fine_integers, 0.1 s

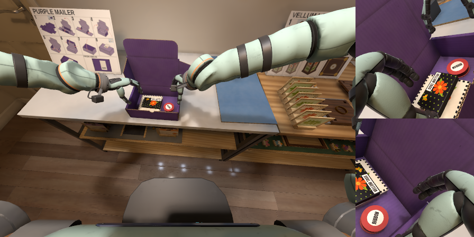R 509 8 920, -5 24 -97, 97 25 1, 76, tips 13 -5 104, 18 83 105, 4 83 106. L 494 180 917, -3 -29 -96, -78 61 -16, 50, tips 12 -8 105, 17 -71 105, 3 -71 105. Base. Head 0 49. Camera 166 2 1297, 51 0 -86, 0 -100 0
50925,828,91984,-17975,-23320,-2326,7568,1300,-505,10433,1781,8324,10518,372,8322,10555,49385,18040,91745,12695,-26785,3770,5008,1246,-805,10477,1730,-7074,10514,341,-7071,10549,0,0,0,11,8488

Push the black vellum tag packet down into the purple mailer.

51002,-2373,92632,-17269,-21574,-4025,7563,1303,-507,10434,1733,8385,10514,375,8305,10555,50844,14950,89335,11085,-28594,2408,4970,1236,-853,10464,1703,-6995,10485,310,-7086,10544,2,-3,-1,6,8486
